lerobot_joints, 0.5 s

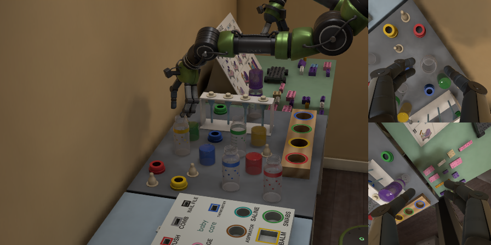R joints 5 10 106 36 -95 125, 542 -198 234, 0 0 -100, -50 -87 0, 57, tips 0 -38 145, 12 36 146, -12 36 146. L joints 4 34 56 23 -52 120, 758 257 159, 19 21 -96, 74 -67 0, 57, tips 0 38 146, 12 -36 146, -12 -36 146. Torso joints 765. Base. Camera 280 1614 831, 29 -85 -45, -95 -30 -5
{"right_j1.pos": 5.3, "right_j2.pos": 9.5, "right_j3.pos": 106.3, "right_j4.pos": 36.1, "right_j5.pos": -94.9, "right_j6.pos": 124.6, "right_grip.pos": 45, "right_thumb_x.pos": 0.0, "right_thumb_y.pos": -37.7, "right_thumb_z.pos": 145.0, "right_index_x.pos": 11.5, "right_index_y.pos": 36.4, "right_index_z.pos": 146.3, "right_middle_x.pos": -11.5, "right_middle_y.pos": 36.4, "right_middle_z.pos": 146.3, "left_j1.pos": 3.7, "left_j2.pos": 33.7, "left_j3.pos": 55.8, "left_j4.pos": 23.1, "left_j5.pos": -52.4, "left_j6.pos": 120.3, "left_grip.pos": 45, "left_thumb_x.pos": 0.0, "left_thumb_y.pos": 37.6, "left_thumb_z.pos": 145.6, "left_index_x.pos": 11.5, "left_index_y.pos": -36.1, "left_index_z.pos": 146.0, "left_middle_x.pos": -11.5, "left_middle_y.pos": -36.1, "left_middle_z.pos": 146.0, "t1.pos": 764.9, "forward.pos": 0.0, "left.pos": 0.0, "turn_left.pos": 0.0}

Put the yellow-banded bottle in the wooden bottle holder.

{"right_j1.pos": 5.3, "right_j2.pos": 9.5, "right_j3.pos": 106.3, "right_j4.pos": 36.1, "right_j5.pos": -94.9, "right_j6.pos": 124.6, "right_grip.pos": 45, "right_thumb_x.pos": 0.0, "right_thumb_y.pos": -37.9, "right_thumb_z.pos": 145.0, "right_index_x.pos": 11.5, "right_index_y.pos": 37.2, "right_index_z.pos": 146.5, "right_middle_x.pos": -11.5, "right_middle_y.pos": 37.2, "right_middle_z.pos": 146.5, "left_j1.pos": 3.5, "left_j2.pos": 37.2, "left_j3.pos": 40.6, "left_j4.pos": 28.2, "left_j5.pos": -42.1, "left_j6.pos": 113.8, "left_grip.pos": 45, "left_thumb_x.pos": 0.0, "left_thumb_y.pos": 37.4, "left_thumb_z.pos": 145.1, "left_index_x.pos": 11.5, "left_index_y.pos": -35.8, "left_index_z.pos": 146.4, "left_middle_x.pos": -11.5, "left_middle_y.pos": -35.8, "left_middle_z.pos": 146.4, "t1.pos": 764.9, "forward.pos": 0.0, "left.pos": 0.0, "turn_left.pos": 0.0}
